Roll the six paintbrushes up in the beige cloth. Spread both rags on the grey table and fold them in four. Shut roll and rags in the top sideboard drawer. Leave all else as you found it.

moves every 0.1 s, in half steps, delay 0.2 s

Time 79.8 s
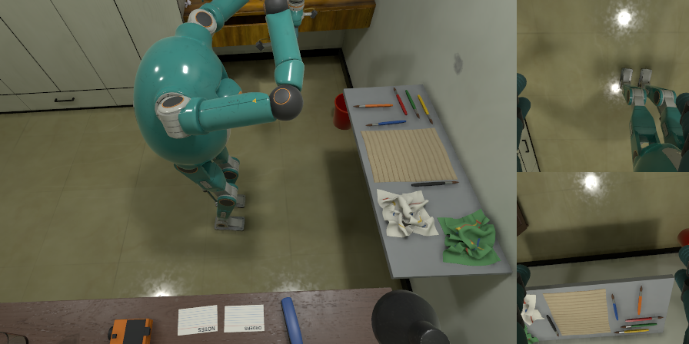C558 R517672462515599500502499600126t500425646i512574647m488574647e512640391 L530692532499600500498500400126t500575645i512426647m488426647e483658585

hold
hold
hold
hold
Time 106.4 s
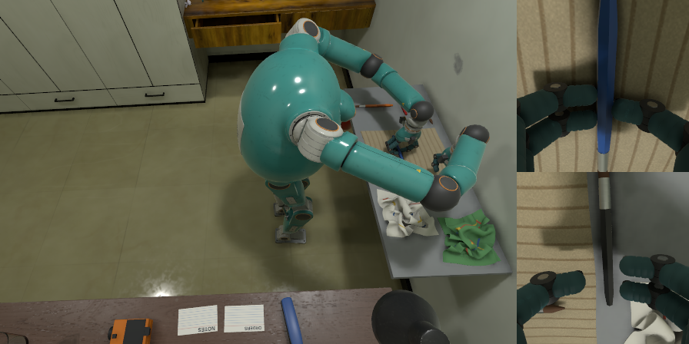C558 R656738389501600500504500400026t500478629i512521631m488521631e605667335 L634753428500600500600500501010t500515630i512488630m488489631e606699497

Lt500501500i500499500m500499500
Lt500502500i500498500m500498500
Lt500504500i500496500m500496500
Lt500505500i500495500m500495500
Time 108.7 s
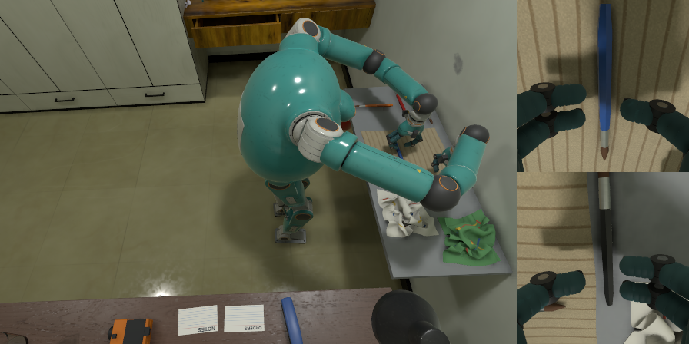C558 R656738389501600500504500400026t500478629i512521631m488521631e605667335 L633744429500600501600500498027t500522630i512479631m488479631e608695499

L495496536500526500500e503480540
L493500540500528500500
L493498540500528500500
L493500542500528500500
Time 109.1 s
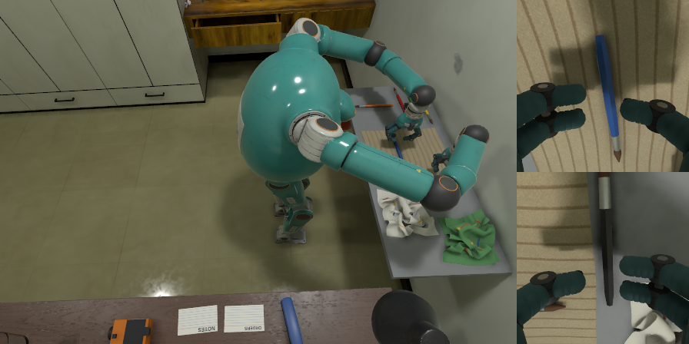C558 R656738389500600500504500400026t500478629i512521631m488521631e606667335 L632741436500600501598500482027t500522630i512479631m488479631e609691507

L493500542500528500500
L493500544500530500500
L493500544500530500500
L493498544500530500500
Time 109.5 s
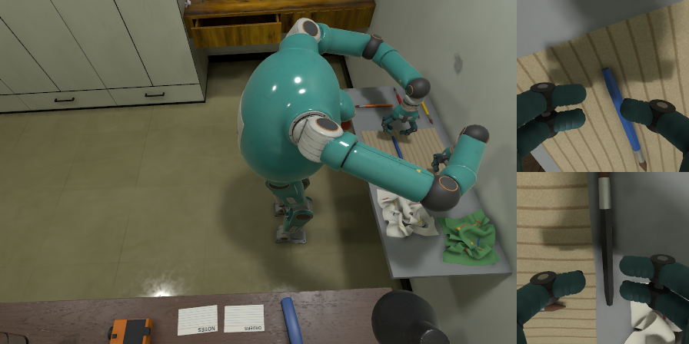C558 R656738389501600500504500400026t500478629i512521631m488521631e606667335 L631741445500600500592500461027t500522630i512479631m488479631e607689516

L493498544500530500500
L493500544502530500500
L493500544502532500500
L493498544500532500500
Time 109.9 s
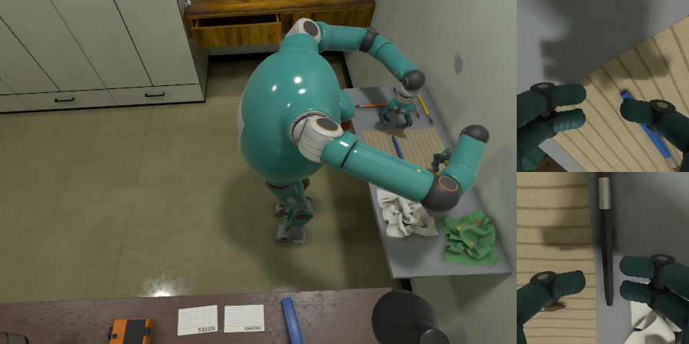C558 R656738389501600500504500400026t500478629i512521631m488521631e606667335 L629741455500600500581500441027t500522630i512479631m488479631e605688526

L493498544500530500500
L493500544500530500500
L493500544500530500500
L493500544500530500500
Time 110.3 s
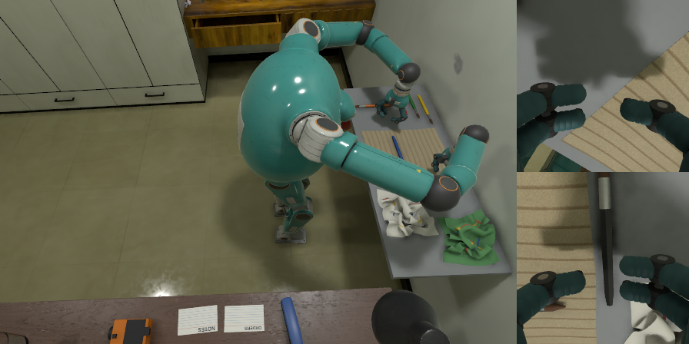C558 R656738389501600500504500400026t500478629i512521631m488521631e606667335 L628741465500600501564500423027t500522630i512479631m488479631e601685534

L493498542500530500500
L493498542500528500500
L493500542500528500500
L493500540500528500500
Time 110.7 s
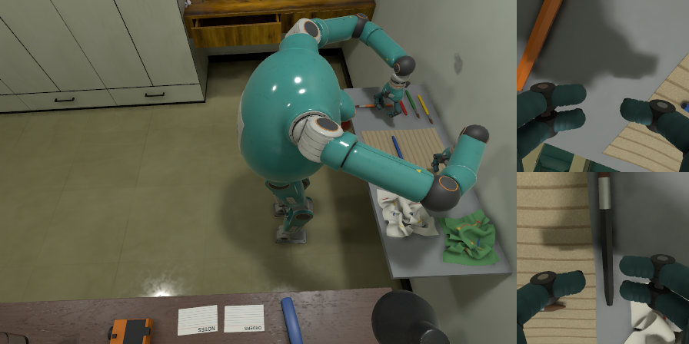C558 R656738389501600500504500400026t500478629i512521631m488521631e606667335 L626741474500600500545500411027t500522630i512479631m488479631e596683543

L495500538500526500500
L495502536502526500500
L493506536502524500500
L495510532500524500500
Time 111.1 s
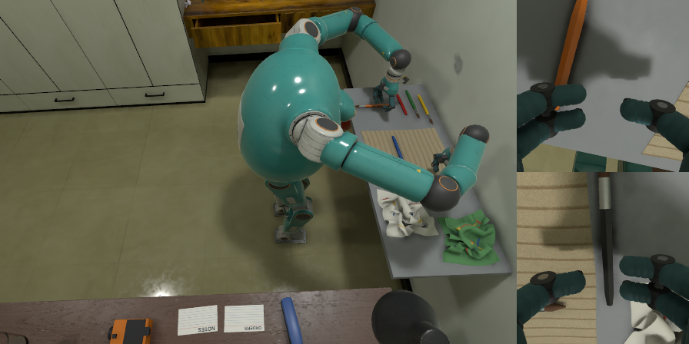C558 R656738389501600500504500400026t500478629i512521631m488521631e606667335 L625740483500600500526500403027t500522630i512479631m488479631e591680550

L498516528500522500500
L498528524500520500500
L498536520500516500500
L500526512500510498500
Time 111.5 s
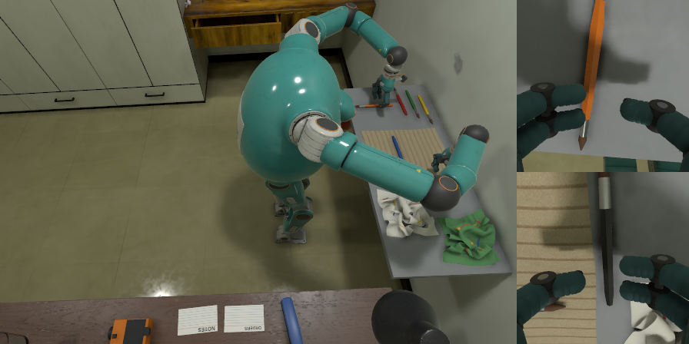C558 R656738389501600500504500400026t500478629i512521631m488521631e606667335 L624743490500600501507501400027t500522630i512479631m488479631e587679555

hold
hold
hold
L500508500
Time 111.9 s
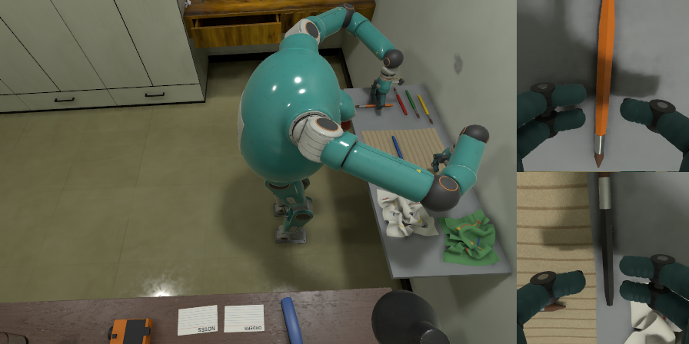C558 R656738389501600500504500400026t500478629i512521631m488521631e606667335 L624748493500600500499500400027t500522630i512479631m488479631e584680556

L500516500
L500520500
L500520500
L500512500
hold
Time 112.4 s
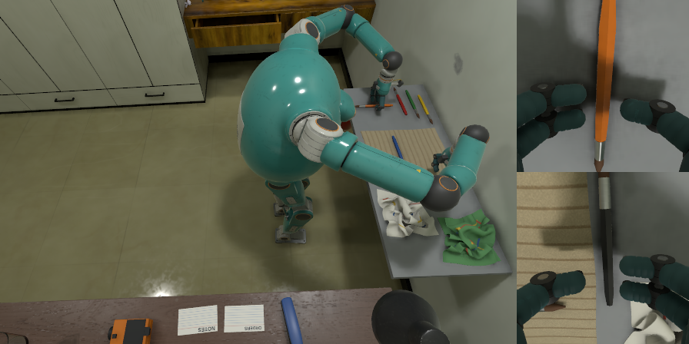C558 R656738389501600500504500400026t500478629i512521631m488521631e606667335 L624751493500600500499500400027t500522630i512479631m488479631e584681556

L502500500
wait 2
L500502500
L500504500
L500504500
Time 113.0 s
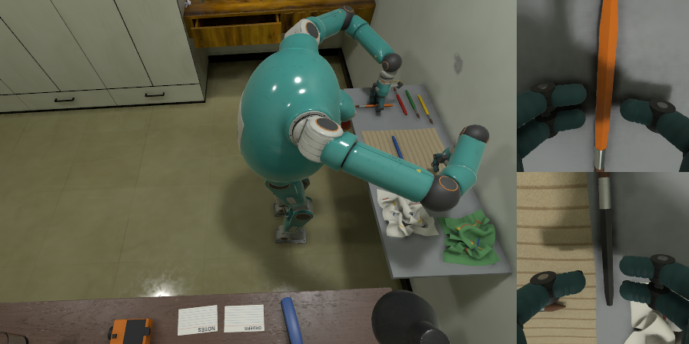C558 R656738389501600500504500400026t500478629i512521631m488521631e606667335 L624752493500600500499500400027t500522630i512479631m488479631e584682556

L500504500
L500504500
L500504500
L500504500
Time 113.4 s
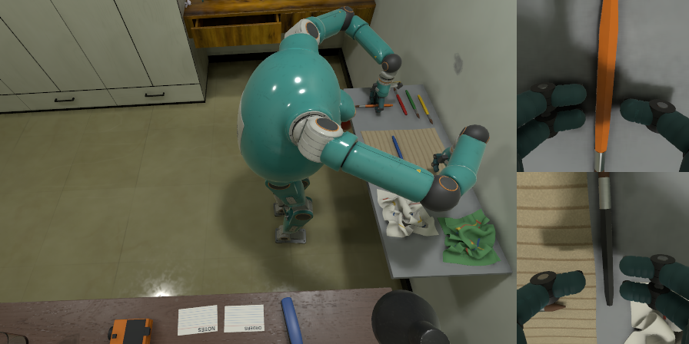C558 R656738389501600500504500400026t500478629i512521631m488521631e606667335 L624753493500600500499500400027t500522630i512479631m488479631e584683555

L498506500
L498506500
L500500500
hold
hold
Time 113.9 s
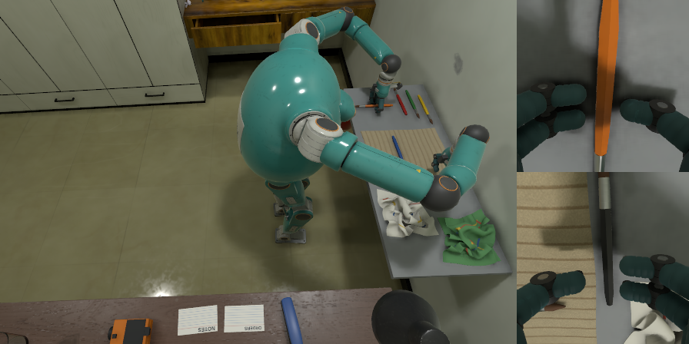C558 R656738389501600500504500400026t500478629i512521631m488521631e606667335 L624754493501600500499500400026t500522630i512479630m488479630e584683555

hold
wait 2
Lt500493500i500505500m500505500
hold
L498502500i500505500m500505500
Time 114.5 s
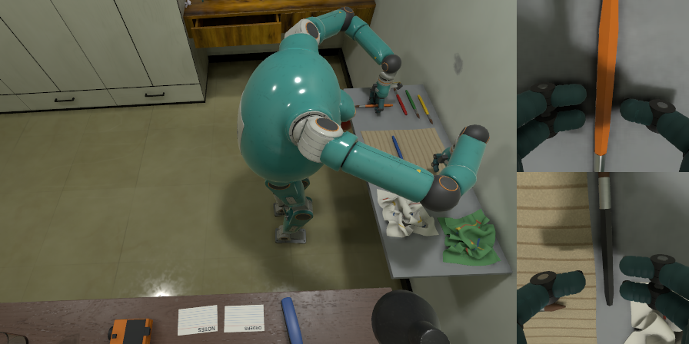C558 R656738389501600500504500400026t500478629i512521631m488521631e606667335 L624754493500600500499500400026t500522630i512479630m488479631e584683555

L498504500t500497500i500505500m500505500
L500504500500500502500i500505500m500505500
Lt500498500i500505500m500505500
Lt500502500i500500501m500505500
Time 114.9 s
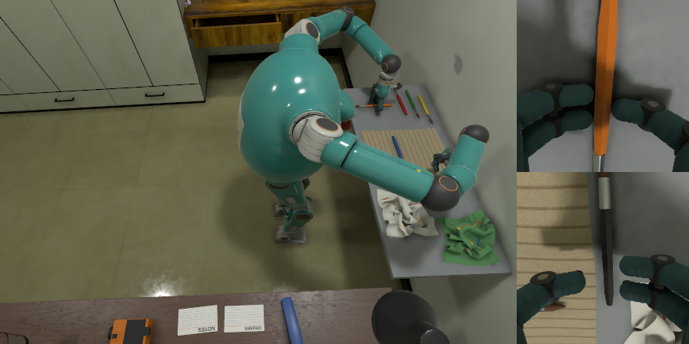C558 R656738389501600500504500400026t500478629i512521631m488521631e606667335 L624754493500600500499500400013t500515630i512485630m488485630e584683555

Lt500500499i500501500m500500499
Lt500498498i500501499m500501499
L500502500m500500499
Lt500496499i500502500m500502500
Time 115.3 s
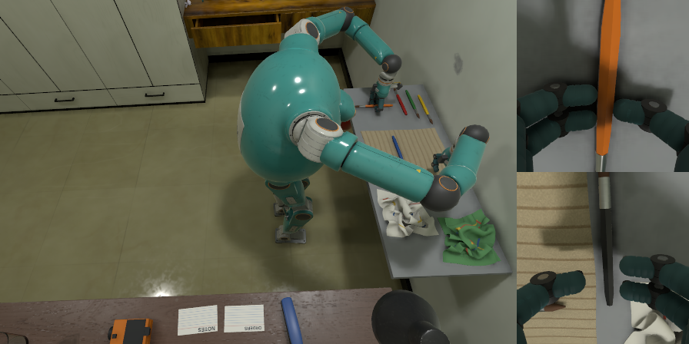C558 R656738389501600500504500400026t500478629i512521631m488521631e606667335 L624754493500600500499500400012t500516629i512488630m488488630e584683555

Lt500497499i500502500
hold
L500502500i500503499
Lt500497499
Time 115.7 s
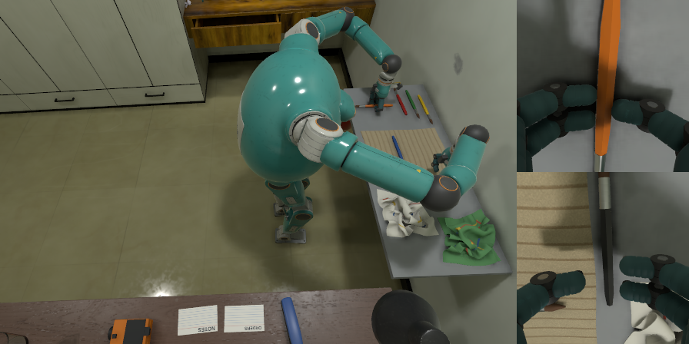C558 R656738389501600500504500400026t500478629i512521631m488521631e606667335 L624754493500600500499500400010t500515629i512488630m488487630e584683555

Lm500502499
hold
L500504500
hold
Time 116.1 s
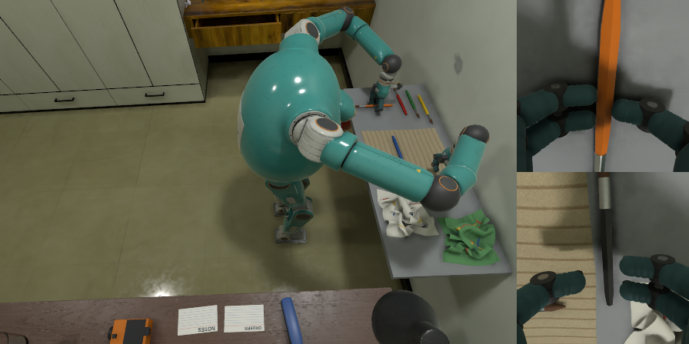C558 R656738389501600500504500400026t500478629i512521631m488521631e606667335 L624754493499600500499500400010t500515629i512488630m488488630e584683555

L500502500
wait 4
L500494500
L500486500
L500482500
L500480498
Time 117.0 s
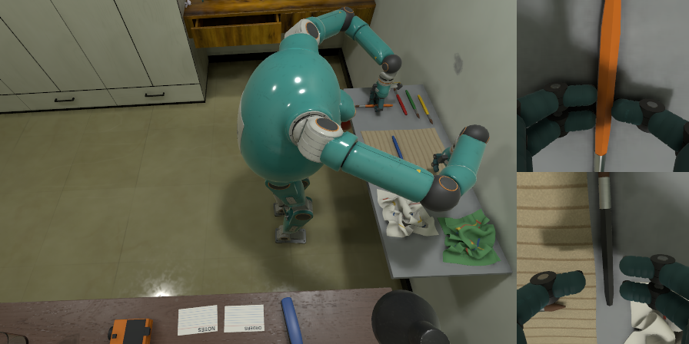C558 R656738389501600500504500400026t500478629i512521631m488521631e606667335 L624754493499600500499500400010t500515629i512488630m488488630e584683555

L500476492500492500500
L500474484500482500500
L500476478500478500500
L502480474500476500500
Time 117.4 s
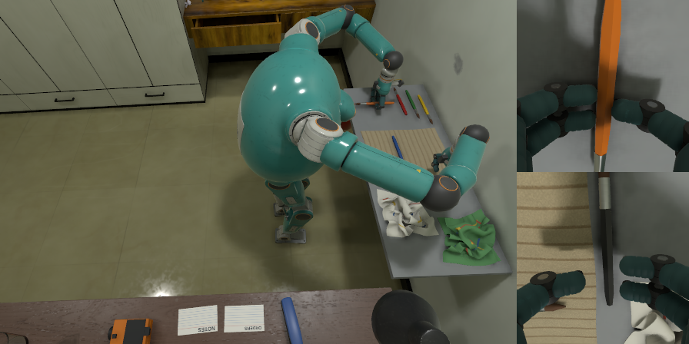C558 R656738389501600500504500400026t500478629i512521631m488521631e606667335 L624749492500600500502500400010t500515629i512488630m488487630e585681555

L502484472500476500500
L503488468498476500500
L503492464498474500500
L503496460500472500500
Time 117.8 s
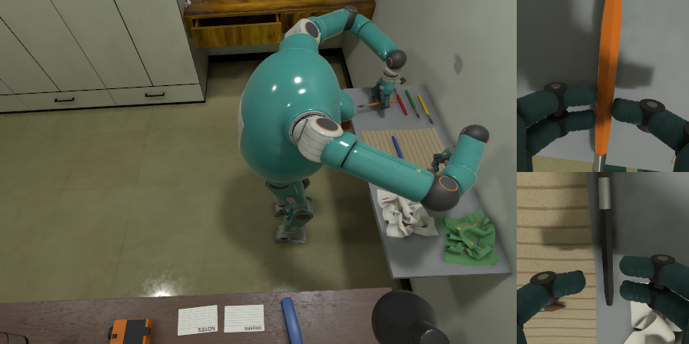C558 R656738389501600500504500400026t500478629i512521631m488521631e606667335 L624744487500600500519500402010t500515629i512488630m488487630e588681552

L505500458500472500500
L505500458500472500500
L505500458500472500500
L503500456500472502500
